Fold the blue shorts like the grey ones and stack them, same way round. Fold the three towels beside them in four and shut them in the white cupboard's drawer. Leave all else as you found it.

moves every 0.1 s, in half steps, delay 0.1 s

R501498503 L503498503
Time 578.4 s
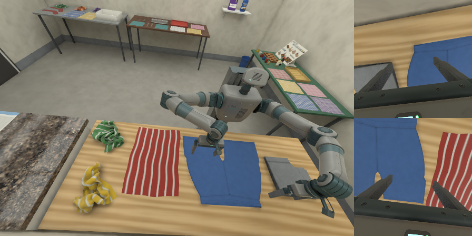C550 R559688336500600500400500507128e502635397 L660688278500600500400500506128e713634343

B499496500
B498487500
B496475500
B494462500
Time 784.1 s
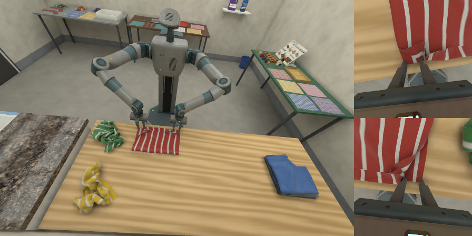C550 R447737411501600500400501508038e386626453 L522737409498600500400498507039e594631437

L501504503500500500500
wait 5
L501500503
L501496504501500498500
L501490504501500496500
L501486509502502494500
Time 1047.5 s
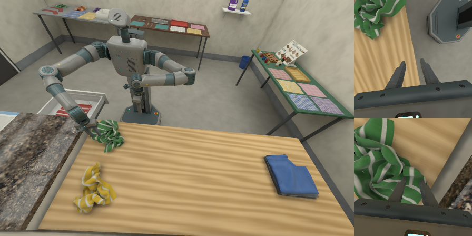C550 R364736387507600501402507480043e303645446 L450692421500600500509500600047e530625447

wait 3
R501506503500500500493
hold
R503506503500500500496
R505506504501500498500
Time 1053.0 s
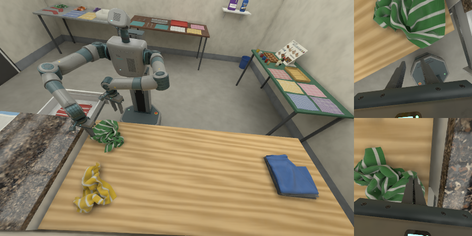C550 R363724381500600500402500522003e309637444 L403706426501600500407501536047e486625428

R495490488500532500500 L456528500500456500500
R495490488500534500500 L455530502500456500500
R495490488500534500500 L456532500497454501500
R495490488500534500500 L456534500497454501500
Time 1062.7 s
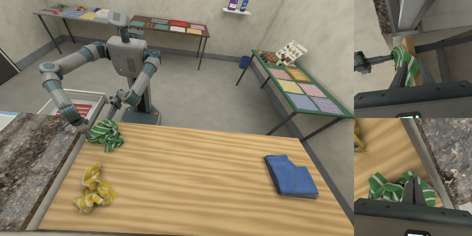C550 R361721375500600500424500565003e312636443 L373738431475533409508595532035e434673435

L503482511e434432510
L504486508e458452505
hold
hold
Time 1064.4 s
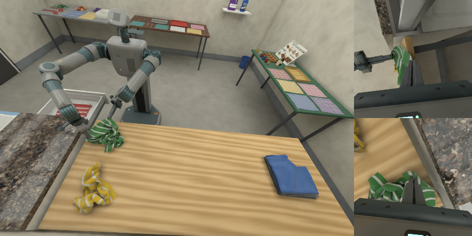C550 R361721375500600500424500565003e312636443 L373738434474532409508595531002e424666437

hold
R503490503500504500500 L503486503506500500500e520492490
R502480507501506496500 L506472502515500499500e545480477
R503466509501512492500 L509450499527500500500e569452463
R502454513499514489500 L511434497535500501500
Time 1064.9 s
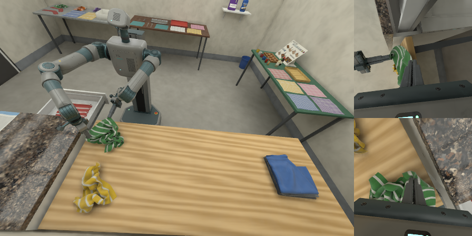C550 R361720375501600500425501566003e311635443 L373736434475537410508593536002e426665436

R501446517500518487500 L516422497540500500500
R500442519500518487500 L518416497544500502500
R498438520501518485500 L520414498544500502500
R497436522501518485500 L522412497546500502500
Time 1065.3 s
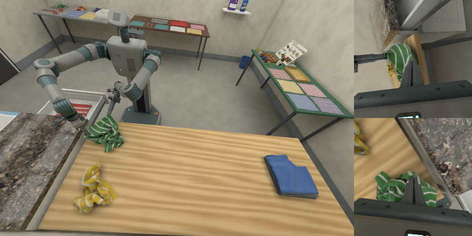C550 R361712378507600499432506573003e306632445 L375725433475555420508583555002e439653429

R496434524503520484500 L526412498540502507500e623404479
R496432526504522480500 L530410497536504512500e632412488
R493430527505524478500e455478527 L535412497532506517500e645420495
R490428530506524477500 L540412494532506519500
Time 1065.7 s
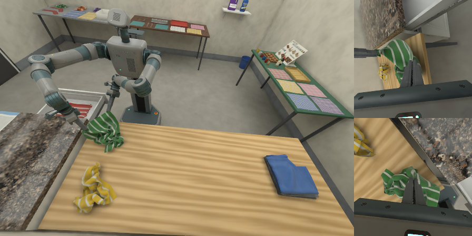C550 R360702381517599499441511580003e299628449 L379711432472570435506569572002e457638425

R488424532506524477500 L546412494532508519500
R486422536507524477500 L551412493529508520500
R486422536507524477500 L555412493529508520500
R486420537507524477500 L555412493529506520500
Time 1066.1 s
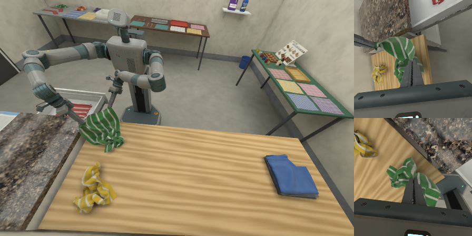C550 R358691386529596499454515587003e290625455 L386698431463577449503557582002e481627427

R485418539507524477500 L557412491531506521500
R487418540506524477500 L557410491531506521500
R490418543507524477500 L556410491531508521500e643468570
R495418542507524477500 L556408491529508520500
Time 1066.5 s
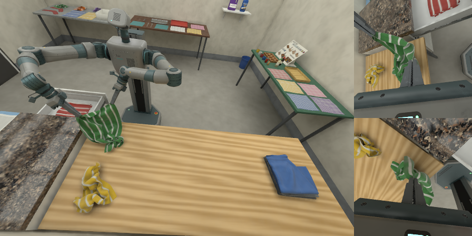C550 R356678391540592497468517593003e281622462 L396685429453580463501542591002e506620435

R498416544507522477500 L551406491527508519500
R502418545507520477500e464482539 L549406491524506516500
R504418546509516478500 L547406490521506513500
R504416546509514478500 L547406490519506513500
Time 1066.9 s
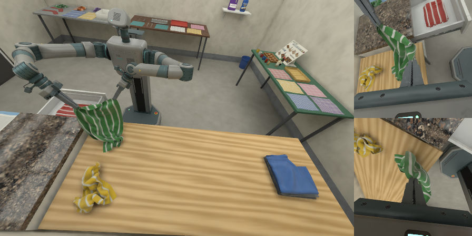C550 R355665398551586495481516597003e273620470 L404670427444579477501529596002e525616445

R507416549511514478500 L547406492518506510500
R509416551511514478500 L547406492518506510500
R509414556511514478500 L545406491516506509500
R511414558511514478500 L545406490516506509500e527496526
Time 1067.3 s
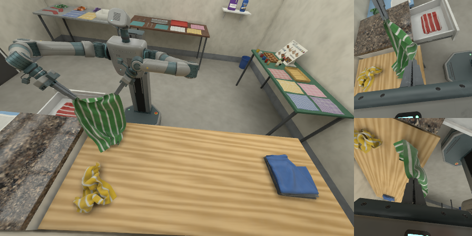C550 R356654404559581495490513599003e268617476 L410657426439578485503521598002e534615452

R511414558511514478500e474486540 L545406490516508509500e520494521
R514414559509514478500e474484542 L545404490518508510500
R516412562509514478500 L545402490518508510500
R517412562511514478500 L544402489516506509500
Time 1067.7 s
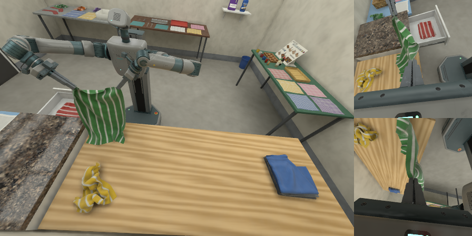C550 R358639414569573494500508600003e264615483 L418641423434575496506511599002e538614456

R518418561511512480500 L542410488514506509500
R518426554510510482500 L537420491514504509500
R515440545507508484500 L530436493511504506500
R512456535506506487500 L523450495509504505500
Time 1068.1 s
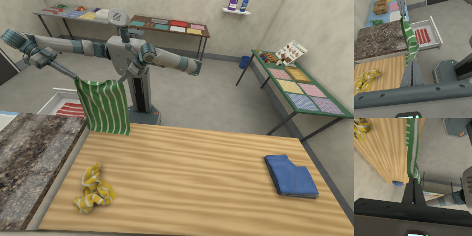C550 R361627423575565493508502600003e260613489 L425627421431572504508503600002e539613458

R507472523 L513468498
R504484514501502496500
hold
hold
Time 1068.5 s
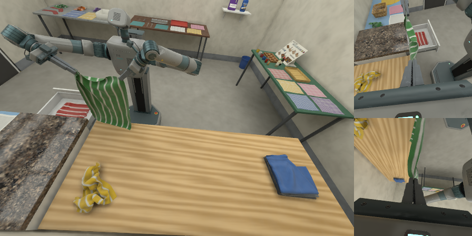C550 R362622426578562492510500600003e259613491 L427622420430571507510500599002e538612457

hold
hold
hold
hold
